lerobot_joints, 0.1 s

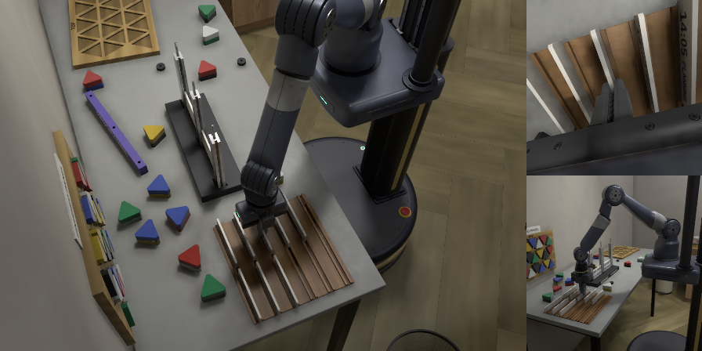R joints -39 65 77 0 37 -52, 446 317 32, 0 0 -100, -100 -2 0, 4. Torso joints 587. Base. Camera 676 913 1167, -21 -53 -82, -93 38 -1
{"j1.pos": -39.3, "j2.pos": 65.3, "j3.pos": 77.4, "j4.pos": 0.2, "j5.pos": 37.1, "j6.pos": -51.8, "grip.pos": 3, "t1.pos": 587.4, "forward.pos": 0.0, "left.pos": 0.0, "turn_left.pos": 0.0}

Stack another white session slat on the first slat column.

{"j1.pos": -39.3, "j2.pos": 63.9, "j3.pos": 77.9, "j4.pos": 0.2, "j5.pos": 38.1, "j6.pos": -51.9, "grip.pos": 0, "t1.pos": 587.5, "forward.pos": 0.0, "left.pos": 0.0, "turn_left.pos": 0.0}
